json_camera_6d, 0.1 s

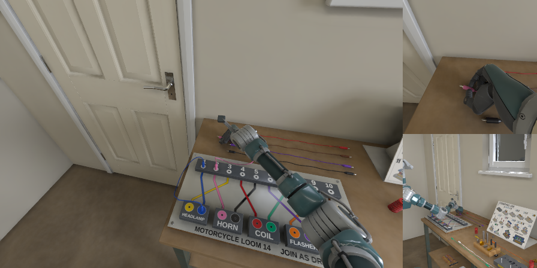R 96 23 806, -47 42 77, 48 -61 63, 0, tips 18 35 106, 19 54 108, 7 44 67, -10 40 59, -21 40 53. Base. Camera 1432, 0 -72 -69
{"arm": {"position": [0.096, 0.023, 0.806], "rotation": [-0.738, -0.670, -0.082, 0.484, -0.610, 0.628], "gripper": 0.000, "thumb": [0.018, 0.035, 0.106], "index": [0.019, 0.054, 0.108], "middle": [0.007, 0.044, 0.067], "ring": [-0.010, 0.040, 0.059], "little": [-0.021, 0.040, 0.053]}, "base": [0.000, 0.000, 0.000]}

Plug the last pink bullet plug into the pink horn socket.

{"arm": {"position": [0.096, 0.011, 0.794], "rotation": [-0.738, -0.670, -0.082, 0.484, -0.610, 0.627], "gripper": 0.000, "thumb": [0.018, 0.041, 0.104], "index": [0.020, 0.048, 0.105], "middle": [0.007, 0.044, 0.064], "ring": [-0.010, 0.041, 0.058], "little": [-0.021, 0.041, 0.052]}, "base": [0.000, 0.000, 0.000]}
